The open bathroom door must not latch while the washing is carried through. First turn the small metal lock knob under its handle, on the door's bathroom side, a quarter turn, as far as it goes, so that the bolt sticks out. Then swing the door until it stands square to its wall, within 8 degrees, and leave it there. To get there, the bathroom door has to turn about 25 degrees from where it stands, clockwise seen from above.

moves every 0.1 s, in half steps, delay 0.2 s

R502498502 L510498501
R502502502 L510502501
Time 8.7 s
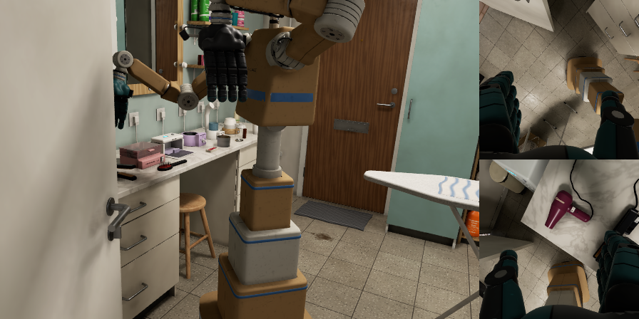C516 R360577660477594476495523597156t500404681i543593684m514593684r486593684l457593684e441555708 L485528536501600499471501596157t500597680i543407683m514407683r486407683l457407683e559476504

R502510504e496510496 L508512501e492532495
R502526504e494526495 L508524501e492546495
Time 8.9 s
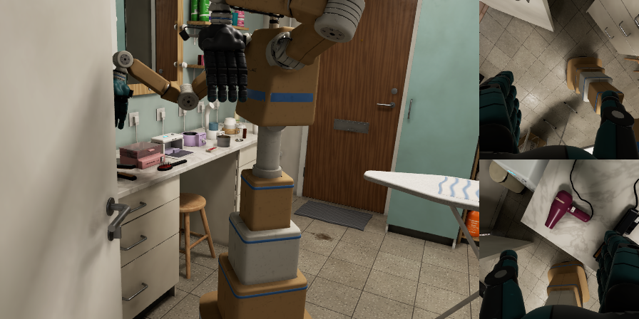C516 R360578660477594476495523597156t500404681i543593684m514593684r486593684l457593684e441555708 L485528536501600500471501596157t500597680i543407683m514407683r486407683l457407683e559477504

R502540504e496538496 L508538501e494554495
R502548502e499542494 L508548501e498554498
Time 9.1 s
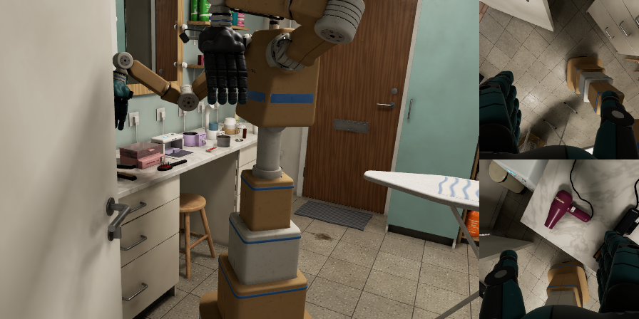C516 R360582660477594476495523597156t500404681i543593684m514593684r486593684l457593684e441558708 L485532536501600500472501596157t500597680i543407683m514407683r486407683l457407683e559480504

R504546502e499542494 L510546501e498552498
R504544502e499540494 L510542501e496552498
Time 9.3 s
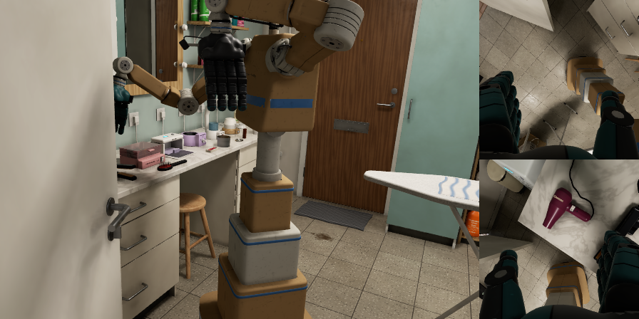C516 R360586660477594476495523597156t500404681i543593684m514593684r486593684l457593684e442563708 L485537536501600500472501596157t500597680i543407683m514407683r486407683l457407683e560484504

R502534504e496536496 L508536501e496550496
R502534504e494534495 L508534501e496550498
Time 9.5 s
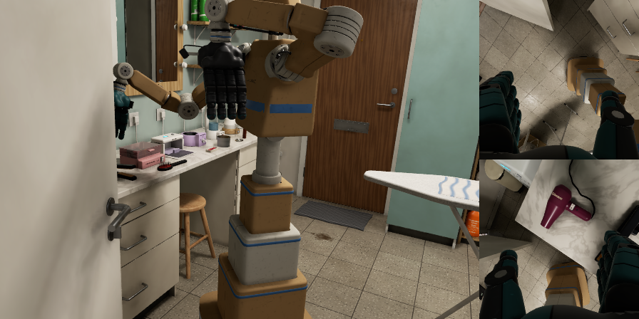C516 R360592660477594476495523597156t500404681i543593684m514593684r486593684l457593684e442568708 L485542536501600500472501596157t500597680i543407683m514407683r486407683l457407683e560488504

R502538502e494536495 L508538501e496548498
R502540502e497538494 L508538501e498546498
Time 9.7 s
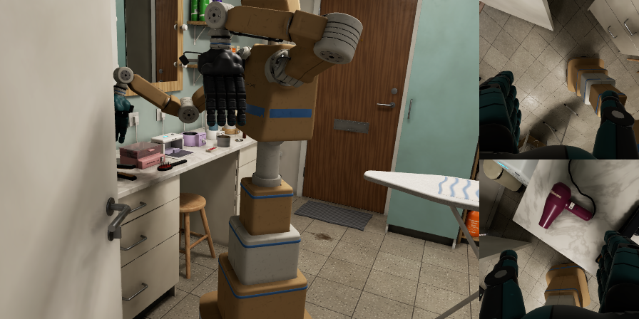C516 R360596660477594476495523597156t500404681i543593684m514593684r486593684l457593684e442572708 L485546536501600500472501596157t500597680i543407683m514407683r486407683l457407683e560492504

R502538502e496538496 L510536501e498542500
R502536502e494536495 L510536501e500538502
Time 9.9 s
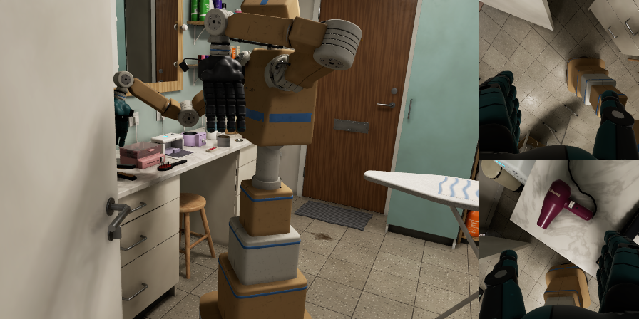C516 R360601660477594476495523597156t500404681i543593684m514593684r486593684l457593684e442577708 L485551536501600500472501596157t500597680i543407683m514407683r486407683l457407683e560495504

R502534504e494536495 L508536501e502534502
R502530504e492534495 L508530499e503524506
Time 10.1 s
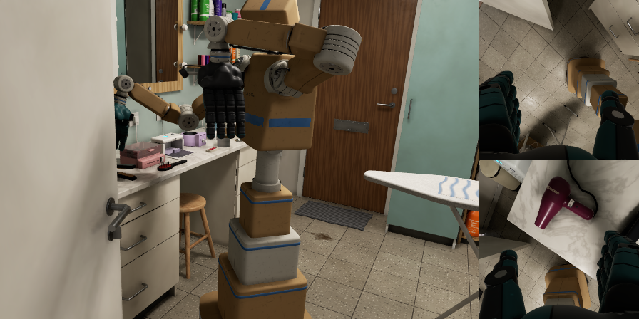C516 R360606660477594476495523597156t500404681i543593684m514593684r486593684l457593684e442581708 L485556536501600500472501596157t500597680i543407683m514407683r486407683l457407683e561498505

R502520502e490528495 L508520499e505514509
Le503504506
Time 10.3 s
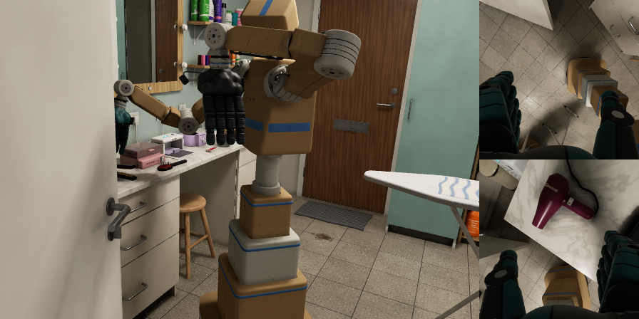C516 R360609660477594476495523597156t500404681i543593684m514593684r486593684l457593684e442585709 L485559536501600499472501596157t500597680i543407683m514407683r486407683l457407683e561500506

hold
hold
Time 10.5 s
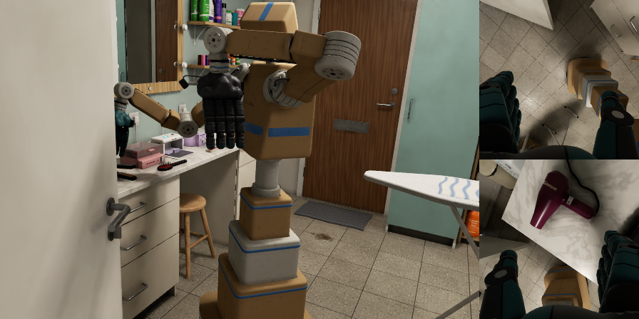C516 R360610660477594476495523597156t500404681i543593684m514593684r486593684l457593684e441587709 L485560536501600500472501596157t500597680i543407683m514407683r486407683l457407683e562500507

hold
hold
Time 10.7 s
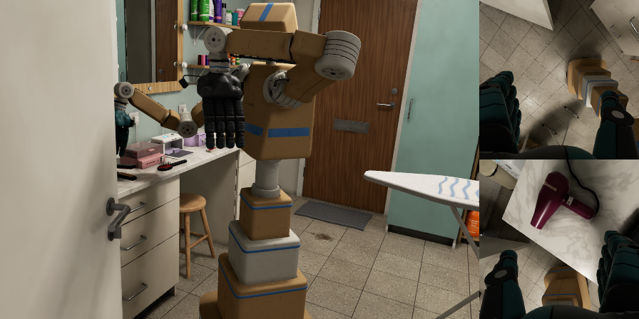C516 R360609660477594476495523597156t500404681i543593684m514593684r486593684l457593684e441587709 L485560536501600500472501596157t500597680i543407683m514407683r486407683l457407683e562500507

L508502505506496501500t500497500i500503500m500503500r500503500l500503500
L503504508514492499500t500491500i500509500m500509500r500509500l500509500
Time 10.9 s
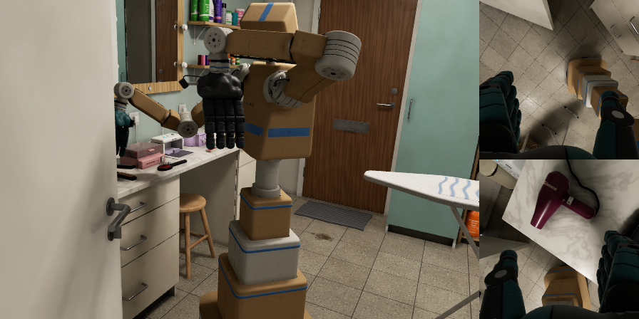C516 R360610660477594476495523597156t500404681i543593684m514593684r486593684l457593684e441587708 L485560536501600500471500596157t500596680i543407683m514407683r486407683l457407683e562500507

L497508512526486498500t500488500i500512500m500512500r500512500l500512500
L489514513536480497500t500489500i500511500m500511500r500511500l500511500
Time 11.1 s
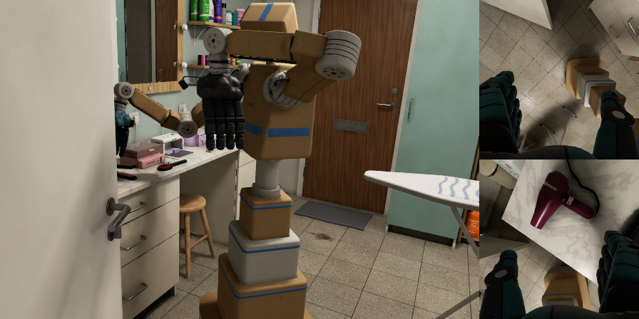C516 R360610660477594476495523597156t500404681i543593684m514593684r486593684l457593684e441587708 L484561537501600505469496595157t500593681i543411684m514411684r486411684l457411684e562500507

L485518515547472496500t500490499i500511500m500511500r500511500l500511500
L481518512553468495500t500490499i500511500m500511500r500511500l500511500
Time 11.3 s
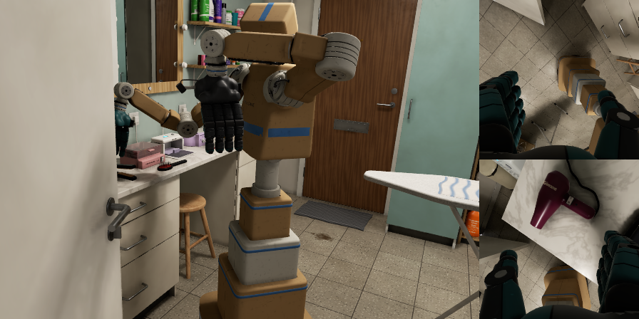C516 R360610660477594476495523597156t500404681i543593684m514593684r486593684l457593684e441587708 L482563539501598518462484591141t500586681i543419684m514419684r486419684l457419684e561504506

L477512508553466495500t500490500i500511500m500511500r500511500l500511500
R502498504 L476512502553464495500t500489500i500511500m500511500r500511500l500511500
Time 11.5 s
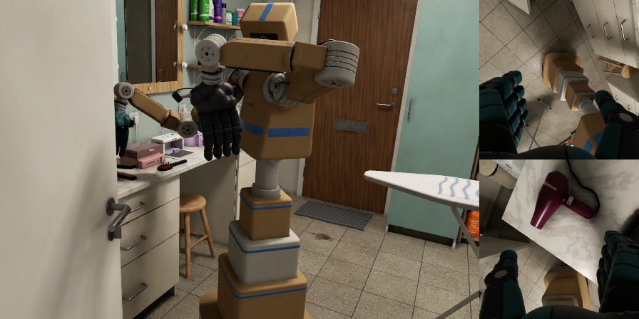C516 R360610660477594476495523597156t500404681i543593684m514593684r486593684l457593684e441587708 L478565541499590543448463577126t500579681i543427684m514427684r486427684l457427684e561509504

L474512494551462494500t500489500i500511500m500511500r500511500l500511500
L473512486551460494500t500489500i500511500m500511500r500511500l500511500
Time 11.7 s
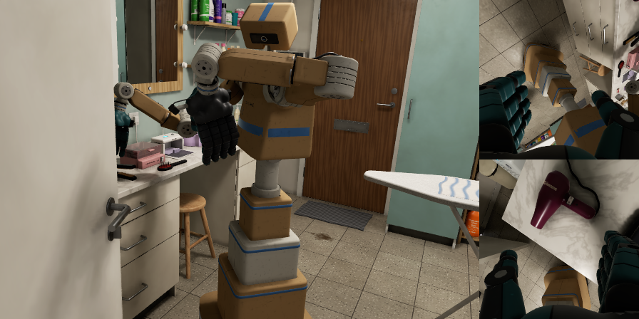C516 R360610660477594476495523597156t500404681i543593684m514593684r486593684l457593684e441587709 L475566541496583556440453565117t500575681i543432684m514432684r486432684l457432684e561517503

L472514475549460494500t500489500i500511500m500511500r500511500l500511500
L473518465549460494500t500489500i500511500m500511500r500511500l500511500
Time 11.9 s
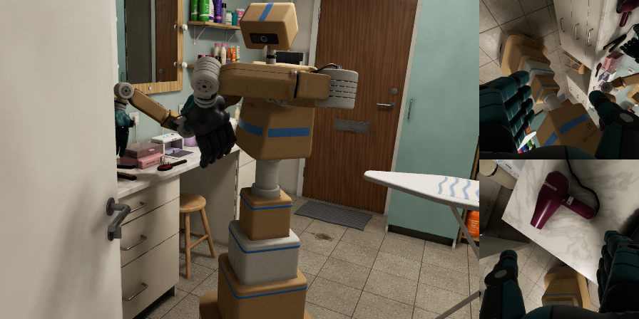C516 R360610660477594476495523597156t500404681i543593684m514593684r486593684l457593684e441587709 L471568539486567573428443539101t500567681i543440684m514440684r486440684l457440684e562524502

L474522454547458496500t500489500i500511500m500511500r500511500l500511500
L477526444545456496500t500489500i500512500m500512500r500512500l500512500
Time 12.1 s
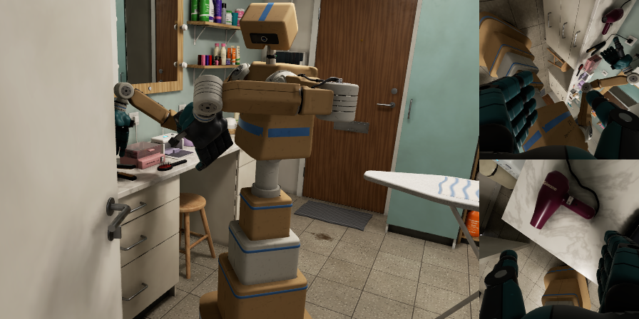C516 R360610660477594476495523597156t500404681i543593684m514593684r486593684l457593684e441587709 L467571534476553581422439517089t500562681i543447684m514447684r486447684l457447684e564532502

L480530436545454494500t500489500i500512500m500512500r500512500l500512500
L482538430543452494500t500489500i500512500m500512500r500512500l500512500
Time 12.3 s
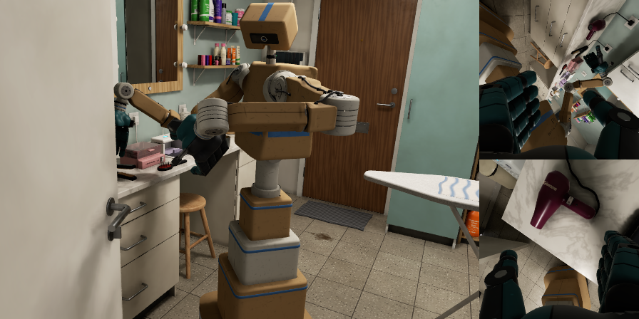C516 R360610660477594476495523597156t500404681i543593684m514593684r486593684l457593684e441587709 L465573529466543584421439499080t500557681i543452684m514452684r486452684l457452684e566539503

L489546421543452494500t500489500i500513500m500513500r500513500l500513500
L494554413541452494500t500488500i500506500m500506500r500506500l500506500
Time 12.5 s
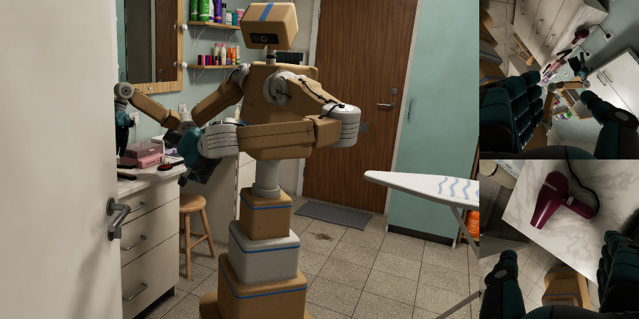C516 R360610660477594476495523597156t500404681i543593684m514593684r486593684l457593684e441587709 L462577521452530582421444474067t500552681i543460684m514460684r486460684l457460684e568547504

L498564409541450494500t500488499i500505499m500505499r500505499l500505499
L500572410539450493500t500496499i500502499m500502499r500502499l500502499
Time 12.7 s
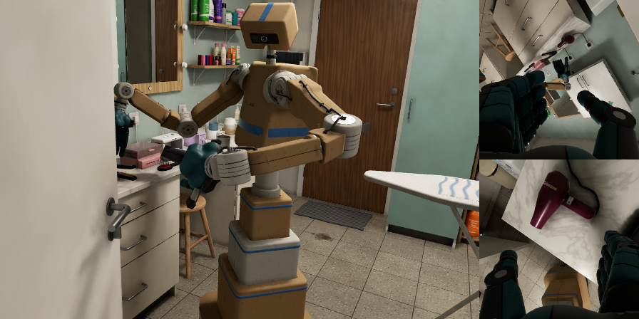C516 R360610660477594476495523597156t500404681i543593684m514593684r486593684l457593684e441587709 L461585509435516574429454447053t500544681i543466684m514466684r486466684l457466684e570554507

L504578410537450491500t500494498i500505499m500505499r500505499l500505499
L504584414535452491500t500498500i500501500m500501500r500501500l500501500
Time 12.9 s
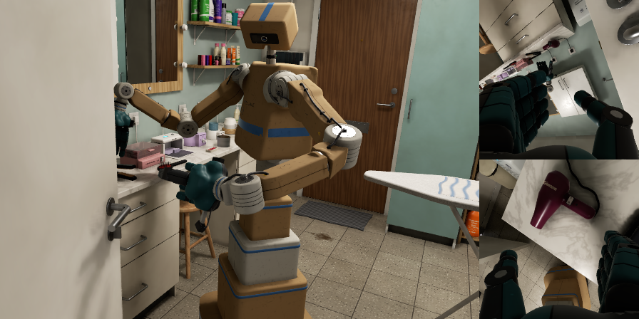C516 R360610660477594476495523597156t500404681i543593684m514593684r486593684l457593684e441587709 L460591501425509566436463433048t500541680i543467683m514467683r486467683l457467683e571562510

L499590422535454491500t500496500
L488590435533458491500t500496500
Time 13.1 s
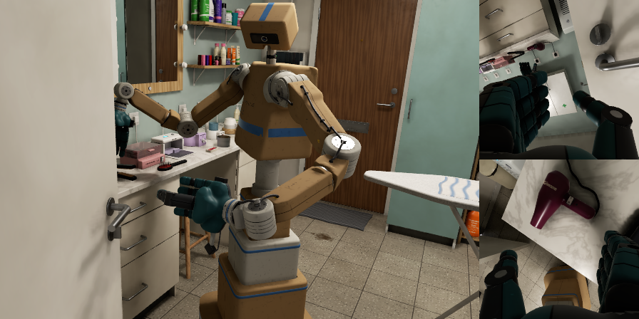C516 R360610660477594476495523597156t500404681i543593684m514593684r486593684l457593684e441587709 L461600490415503552449475418044t500539680i543470683m514470683r486470683l457470683e571570513

L476576454525466492500t500496500
L469560469519474494500t500492498i500504499m500504499r500504499l500504499
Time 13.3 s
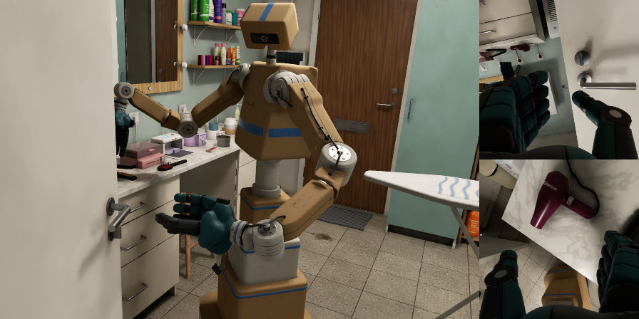C516 R360610660477594476495523597156t500404681i543593684m514593684r486593684l457593684e441587709 L459613481407500536464491407043t500537680i543469683m514469683r486469683l457469683e568577517

L469536485512484495500t500499500i500500501m500500501r500500501l500500501
L478518494506490497500t500496500i500502500m500502500r500502500l500502500
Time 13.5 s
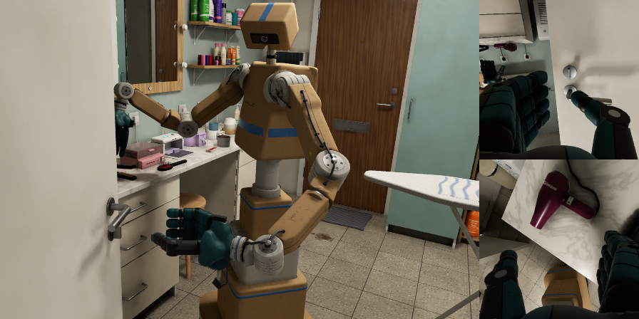C516 R360610660477594476495523597156t500404681i543593684m514593684r486593684l457593684e441587709 L456618478405499530470496405040t500535680i543470683m514470683r486470683l457470683e564582519

L490502499t500501501i500498500m500498500r500498500l500498500
hold
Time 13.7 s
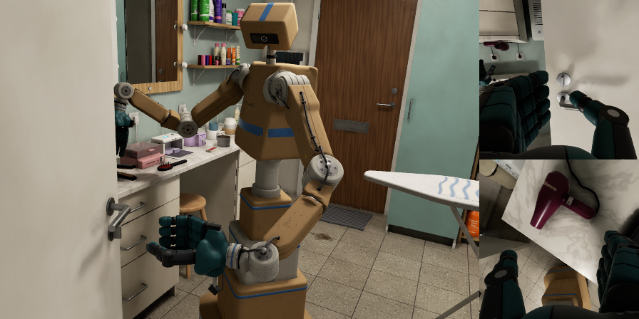C516 R360610660477594476495523597156t500404681i543593684m514593684r486593684l457593684e441587709 L453621477403499526474500403038t500534679i543470684m514470684r486470684l457470684e562585520

hold
hold
